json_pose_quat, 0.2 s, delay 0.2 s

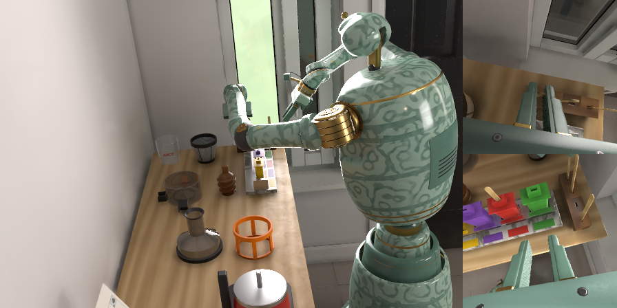R 511 -36 176, 45 39 -80, 66 -75 1, 23. L 708 20 131, 41 -43 -80, -73 -68 -1, 9. Base. Camera -739 1445 1040, 65 -61 -46, -72 -69 -10
{"right": {"position": [0.511, -0.036, 0.176], "rotation": [0.107, -0.889, -0.334, -0.296], "gripper": 0.023}, "left": {"position": [0.708, 0.020, 0.131], "rotation": [0.122, 0.869, -0.381, 0.291], "gripper": 0.009}, "base": [0.000, 0.000, 0.000]}

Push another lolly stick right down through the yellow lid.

{"left": {"position": [0.705, 0.030, 0.193], "rotation": [0.102, 0.893, -0.325, 0.294], "gripper": 0.008}}
